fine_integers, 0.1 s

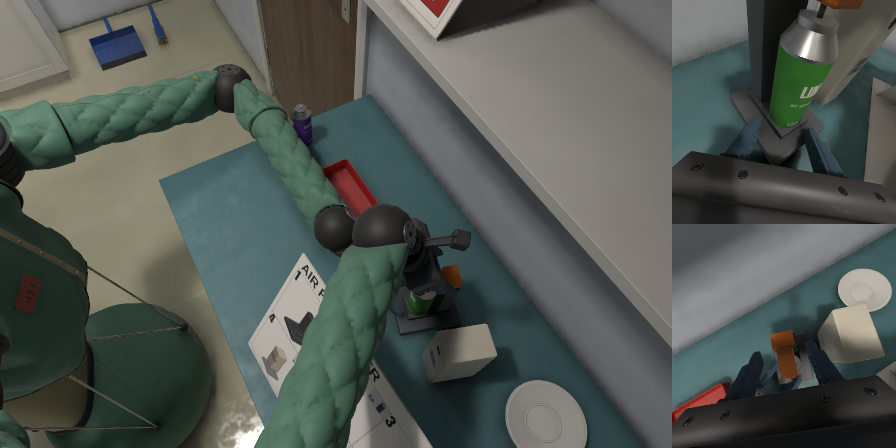R 877 -195 1009, 56 -3 -83, -6 -100 0, 60. L 841 -169 835, 55 -62 -56, -75 -66 0, 60. Camera 625 -468 1761, 11 47 -87, 97 -24 0
87739,-19493,100884,29831,-866,9171,5974,84142,-16939,83490,22564,-10211,11998,5994

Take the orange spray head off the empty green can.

89086,-19515,98974,29833,-866,9155,5974,84200,-16954,82643,22710,-10258,11810,5995
